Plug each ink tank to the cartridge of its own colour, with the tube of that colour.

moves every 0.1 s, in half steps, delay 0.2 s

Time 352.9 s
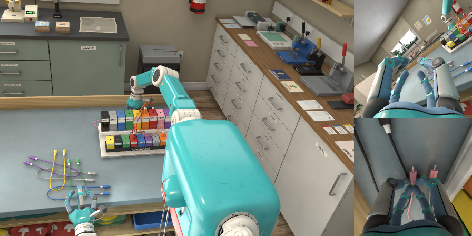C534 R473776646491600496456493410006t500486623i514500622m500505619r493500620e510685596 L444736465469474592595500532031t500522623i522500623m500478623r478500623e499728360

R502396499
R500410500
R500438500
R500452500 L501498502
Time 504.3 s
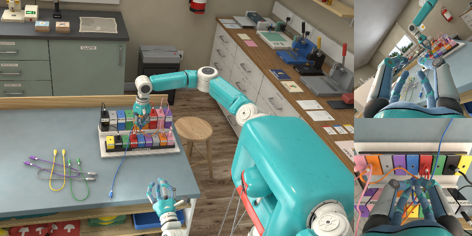C534 R488748588498600505414496551006t500491622i509500622m500510623r490500623e559686606 L512736483469474592595500532030t500522623i522500623m500479623r478500623e566727377

R505540488505500502500
R502540499
R502528503
R499512507
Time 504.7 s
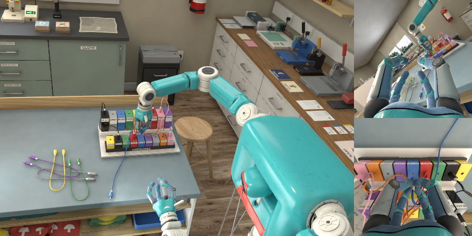C534 R489754585497599510414492551006t500491622i509500622m500510623r490500623e558689606 L512736483469474592595500532030t500522623i522500623m500479623r478500623e566727377

R499506507
R501506506
R502510503
R501514502499500498500t500527478i465500468m500463465r537500464
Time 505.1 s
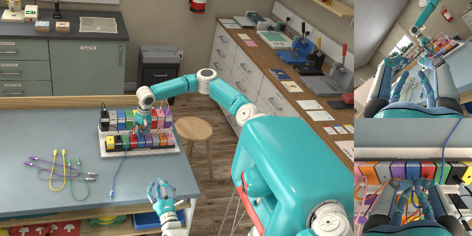C534 R489758587497599510414492551006t500491622i509500622m500510623r490500623e558691606 L512736483469474592595500532030t500522623i522500623m500479623r478500623e566727377

R503514501t500530474i463500462m500460459r540500458
Rt500532470i460500456m500458452r542500452
Rt500533468i460500453m500458449r543500449
Rt500533469
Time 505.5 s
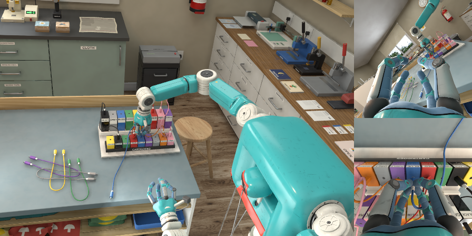C534 R489759586497599510414492551006t500491622i509500621m500510622r490500623e558691605 L512736483469474592595501532030t500522623i522500623m500479623r478500623e566727377

Rm500458450
R502510503501500497500
R502518503
R505528504500502496500e493510495
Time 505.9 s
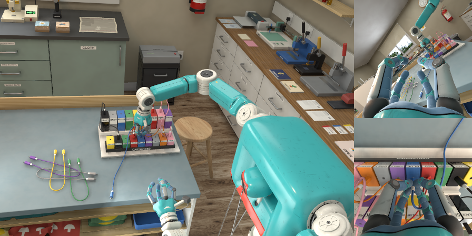C534 R489759587497599510414492551005t500491622i509500621m500510622r490500623e557691605 L512736483469474592595501532030t500522623i522500623m500479623r478500623e566727377

R506534506e496510498
R506536506500500496500
R506534506
hold
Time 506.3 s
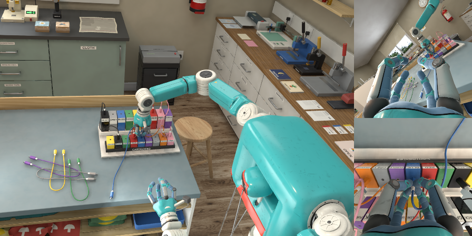C534 R489760586497600510415493551005t500491622i509500621m500510622r490500622e557692605 L512736483469474592595501532030t500522623i522500623m500479623r478500623e566728377

hold
R506524506
R505516504501500497500
R501506502500500500500
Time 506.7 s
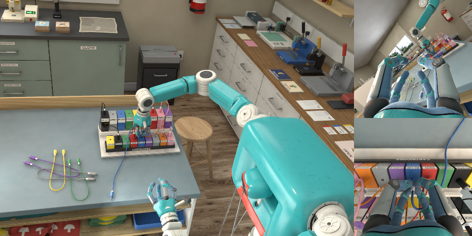C534 R489760586498600510414493551005t500491622i509500621m500510622r490500622e557692605 L512736483470474592595501532030t500522623i522500623m500479623r478500623e566727377

R501496502
R500496500
R500496500501500502500
hold
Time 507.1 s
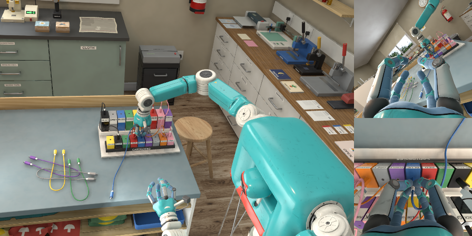C534 R489760586498600510415493551005t500491622i509500621m500510622r490500623e557692605 L512736483469474592595500532030t500522623i522500623m500479623r478500623e566727377

Rt500532471i461500458m500459454r541500453
Rt500529475i463500463m500461460r539500459
Rt500523483i470500475m500468472r532500472
R500498500t500507495i488500493m500487491r513500491
Rt500492501i508500501m500507500r493500500
Rt500490501i510500502m500510501r490500501
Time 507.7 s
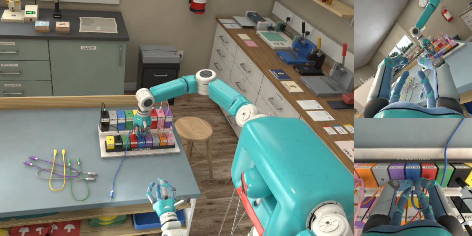C534 R488760586497599510415492551008t500489622i510500622m500510622r489500623e557691605 L512736483469474592595501532030t500522623i522500623m500479623r478500623e566727377

Rt500490501i511500502m500511501r490500501
R503498501t500495500i507500501m500509501
Rt500499500i502500501m500507501r498500500
R503494501t500497500i504500500m500510500r496500500
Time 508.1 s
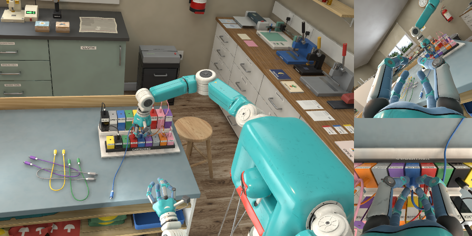C534 R489760586497599510415492551027t500480623i520500623m500520623r480500623e557691605 L512736483469474592595500532030t500522623i522500623m500479623r478500623e566727377

R503478501t500495500i506500500m500511500r494500500
R500456500t500495500m500510500
R500428500503500501500m500508500
R502408499m500504500r499500500
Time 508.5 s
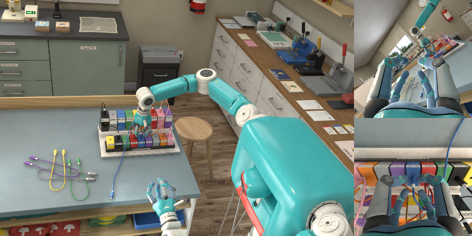C534 R489754586497599510415492551041t500475623i525500623m500530623r475500623e558689606 L512736483469474592595500532030t500522623i522500623m500479623r478500623e566727377

R503404501504500500500m500501500
R502416499505500502500m500495500
R502438499m500494500
R502458499503500501500
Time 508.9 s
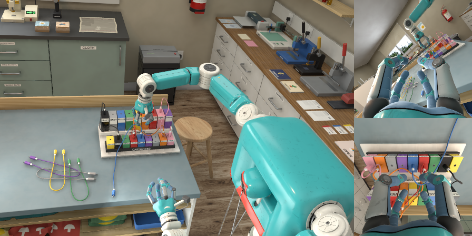C534 R489737586496599513415490551044t500474623i526500623m500531623r474500623e559682606 L512736483469474592595500532030t500522623i522500623m500479623r478500623e566727377

R503478501
R501492502
hold
hold
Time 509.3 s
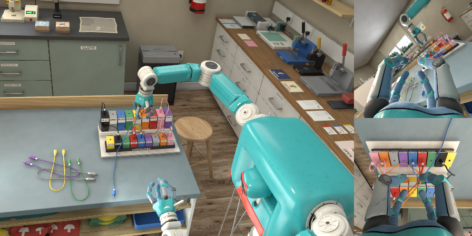C534 R489731586496599515415489551039t500474623i526500623m500527623r474500623e559680605 L512736483469474592595500532030t500522623i522500623m500479623r478500623e566727377

R496506481496502498500
R491518459492502498500
R480532433487502498500
R474540414484504495500
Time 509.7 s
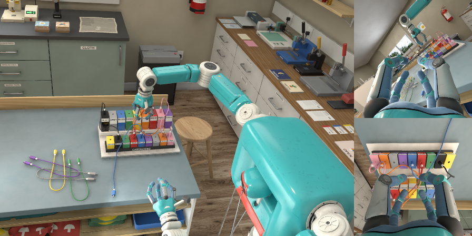C534 R487734580497599511415492552039t500474623i526500623m500526623r474500623e556683604 L512736483469474592595500532030t500522623i522500623m500479623r478500623e566727377

R471544404485504497500e446542462
R470546402489504497500
R470546399493504499500
R472548398497504499500
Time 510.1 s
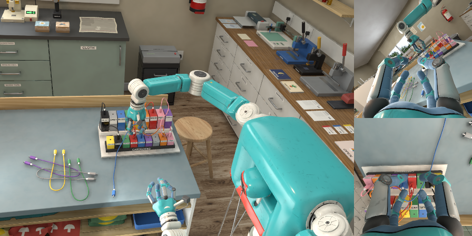C534 R481743562500600502416499555039t500474623i526500623m500526623r474500623e545692596 L511736483469474592595501532030t500522623i522500623m500479623r478500623e566727377

R470546399498504501500
R472546398
R473546400500504500500
R471546401500504500500
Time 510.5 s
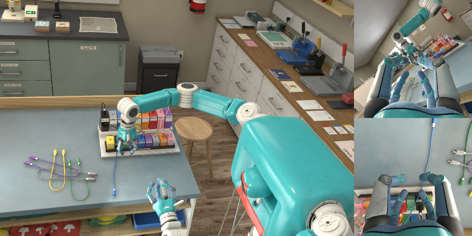C534 R474754539500600500418500557039t500474623i526500623m500526623r474500623e533702582 L511736483469474592595500532030t500522623i522500623m500479623r478500623e566727377

R473540407501504502500
R478534421
R485526442498502501500
R491516464498502501500
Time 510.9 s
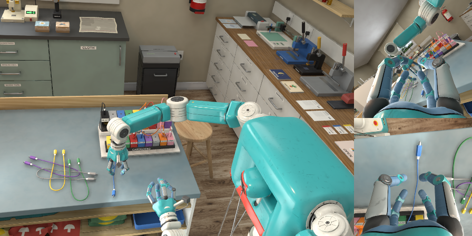C534 R468764518501600500419500559039t500474623i526500623m500526623r474500623e525708564 L511736483469474592595500532030t500522623i522500623m500479623r478500623e566727377

R496506484
R500498496
R502496499
hold
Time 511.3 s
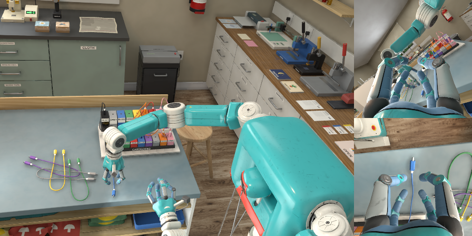C534 R467766514500600500420500560039t500474623i526500623m500526623r474500623e524710559 L512736483469474592595500532030t500522623i522500623m500479623r478500623e566727377

R503500501
R504512500506504499500
R503528498512508498500
R502542496514510497500
R504550495512510498500
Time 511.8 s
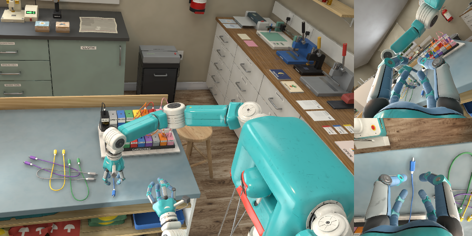C534 R467768514501600503421499561039t500474623i526500623m500526623r474500623e524711557 L512736483469474592595500532030t500522623i522500623m500479623r478500623e566727377

R503544498
R503530501502502499500
R503512501
R503504501e502498499
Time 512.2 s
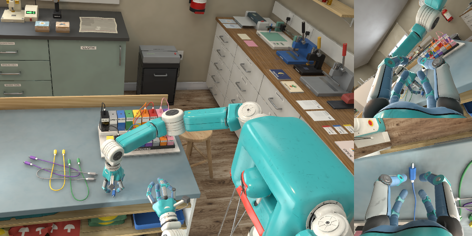C534 R467778514503599510425496566039t500474623i526500623m500526623r474500623e524714551 L511736483469474592595500532030t500522623i522500623m500479623r478500623e566727377

Re500496500
hold
hold
R504500502500498504500i502500502
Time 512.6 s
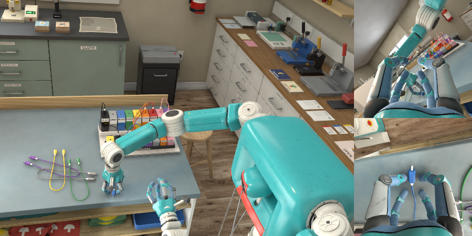C534 R467779513503600509425496566039t500474623i525500622m500526623r474500623e524714551 L512736483469474592595501532030t500522623i522500623m500479623r478500623e566727377

R505500502500496509500
R505498502500496512500i503500502
R505498502500498509500
R504498502500498504500
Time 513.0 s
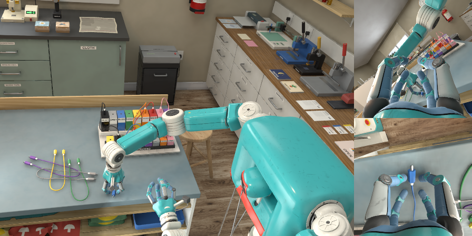C534 R467779513498600509424493565039t500474623i525500623m500526623r474500623e524714554 L512736483469474592595500532030t500522623i522500623m500479623r478500623e566727377

R503498501
Rt500499501
Rt500503501i495500500m500497501r505500500
Rt500511501i486500500m500489501r512500500
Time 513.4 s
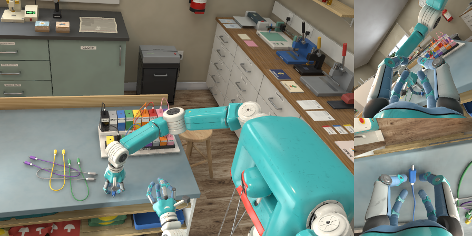C534 R467779514495599509424490564038t500475623i526500624m500526623r474500623e525714556 L512736483469474592595500532030t500522623i522500623m500479623r478500623e566727377

Rt500512500i486500499m500488500r512500500
Rt500506500i492500499m500488500r506500500
Rt500501499m500493499r505500499
Rt500505498i492500497m500496498r505500498
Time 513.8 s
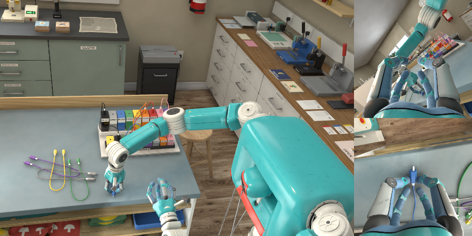C534 R468779513495599509423491564019t500484624i517500625m500516624r485500624e525714556 L512736483469474592595500532030t500522623i522500623m500479623r478500623e566727377

Rt500510495i486500493m500492494r511500494
Rt500514493i480500489m500487491r515500491
Rt500511494i483500491m500491494r510500494
Rt500506498i490500496m500501501r500500501
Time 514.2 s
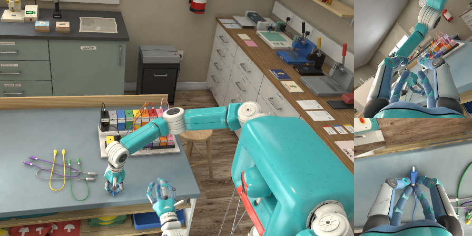C534 R468779513495599509423490564008t500486623i514500623m500507619r493500619e525714556 L512736483469474592595500532030t500522623i522500623m500479623r478500623e566727377

Rr499500501
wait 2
R501476502
R502448503
R510416506497498499500t500506497i490500495m500497499r503500499
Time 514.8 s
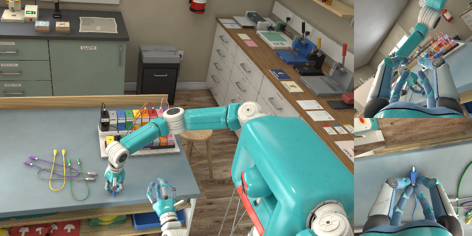C534 R468777514495599509423490564009t500487623i513500623m500509620r492500620e525714556 L511736483469474592595500532030t500522623i522500623m500479623r478500623e566727377

R523394512496494498500
R539386524493488495500t500507497i487500494m500495498r505500498
R550390531492484493500t500508496i486500493m500494497r506500497e515450567
R560398537492484493500t500509496i485500492m500493496r507500496
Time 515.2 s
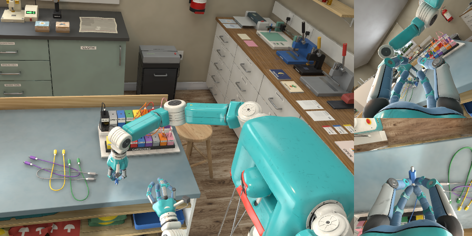C534 R473754517497600505419495559007t500488623i513500624m500508620r494500620e525705565 L512736483469474592595500532030t500522623i522500623m500479623r478500623e566727377

R567404540493484495500t500510495i484500491m500493496
R573426544495484496500t500509495m500494496
R572444542498484497500t500508496i486500492m500495497r505500497
R558464534499488498500t500507496i487500493m500496498r504500498
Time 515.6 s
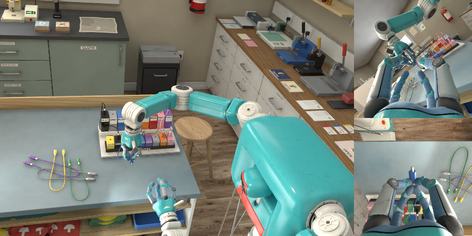C534 R486737525499600500413499550006t500488623i513500624m500507620r494500620e532696581 L512736483469474592595500532030t500522623i522500623m500479623r478500623e566727377

R538476522499494498500m500497498r503500498
R520488511
Ri488500493
Rt500508496i486500492m500495497r504500497
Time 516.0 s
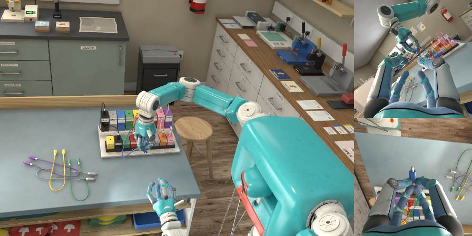C534 R495732530500600500411500545006t500488623i513500624m500508620r494500620e537693588 L512736483469474592595501532030t500522623i522500623m500479623r478500623e566727377

Ri485500492m500494497r506500497
Rt500509495i484500491m500493496r506500496
Rt500510495r507500496 B501500500
B510500500
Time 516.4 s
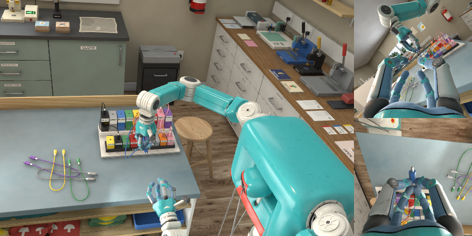C534 R495732530500600500411500545006t500488623i513500624m500507619r494500619e537693588 L512736483469474592595500532030t500522623i522500623m500479623r478500623e566727377

B525500500
B539500500
B548500500
Rt500509495i485500491m500494497r505500497 B550500500
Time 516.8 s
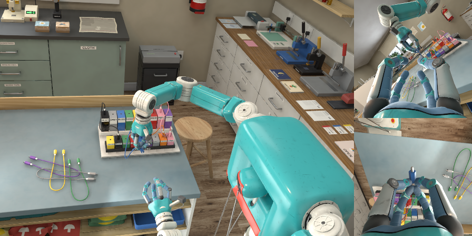C534 R485732528500600500411500545006t500488623i513500624m500507619r495500619e527693586 L502736481469474592595501532030t500522623i522500623m500479623r478500623e556727375

B549500500
B541500500
B527500500
B512500500
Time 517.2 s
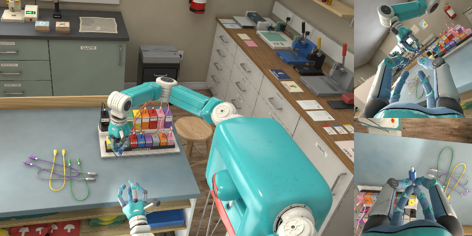C534 R463732522501600500411501545006t500488623i513500623m500507620r495500619e507693581 L480736475469474592595500532030t500522623i522500623m500479623r478500623e537727370

hold
hold
hold
hold
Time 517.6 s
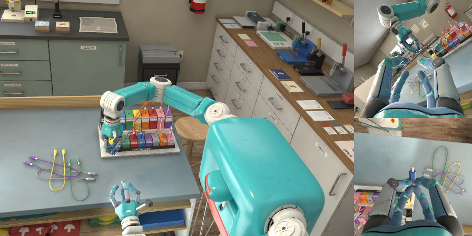C534 R463732523500600500411500545006t500488623i513500623m500507620r495500619e504693580 L480736476470474592595501532030t500522623i522500623m500479623r478500623e534727369

hold
hold
hold
hold
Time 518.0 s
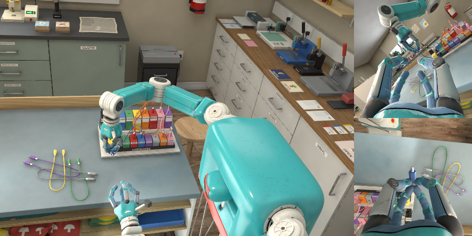C534 R463732522500600500411500545006t500488623i513500623m500507620r495500619e504693580 L479736475469474592595501532030t500522623i522500623m500479623r478500623e534727369

L494492522
R502494503503500501500 L485484547
R498480513509500504500e496476498 L474476577
R496464521520500507500e496456498 L468472597
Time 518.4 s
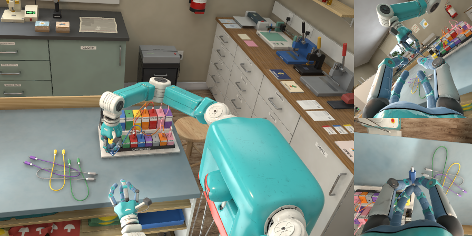C534 R463731523500600502411499545006t500488623i513500623m500507620r495500619e504693580 L477734482470474592595501532030t500522623i522500623m500479623r478500623e532726374

R494448526531498510500e492442491 L467470599e476480603
R496444525535498512500e488438484 L471472590
R504466502524500509500e490454483 L478480567499498498500
R508490482509500504500e491470484 L486482545
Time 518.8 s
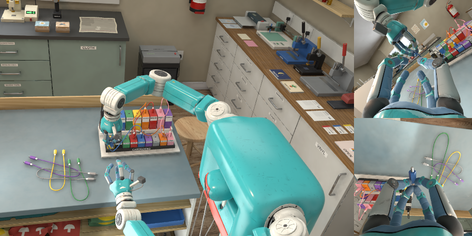C534 R461723528493598521411485542006t500488623i513500623m500507620r495500619e503681578 L470729501470474592595500531030t500522623i522500623m500479623r478500623e527722395

R509504483 L493494520
hold
hold
hold
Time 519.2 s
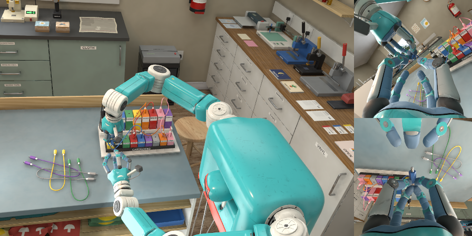C534 R462722525491596525411481542006t500488623i513500623m500507620r495500619e501678576 L468727507469474591595500532030t500522623i522500623m500479623r478500623e526720402

R502496499
hold
hold
R502496499 L500498500
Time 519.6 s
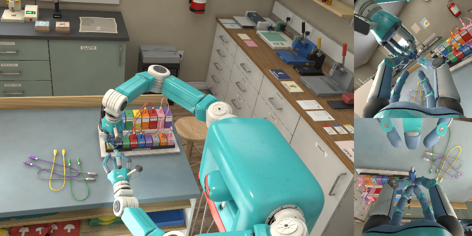C534 R462722525491597525411481542006t500488623i513500623m500507620r495500619e501678576 L468727507469474591595500532030t500522623i522500623m500479623r478500623e526720402

hold
hold
hold
R504498495503500501500 L503496501
R514500469517504506500e477484463 L505496502
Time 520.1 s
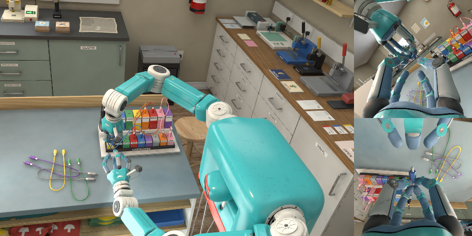C534 R462722525491596525411481542006t500488623i513500623m500507620r495500619e501678576 L468727507469474591595500532030t500522623i522500623m500479623r478500623e526720402

R524502445529506511500e460476433 L505494502
R523504443524504509500e466474436
R518506460e482480460
R512504477e493482479
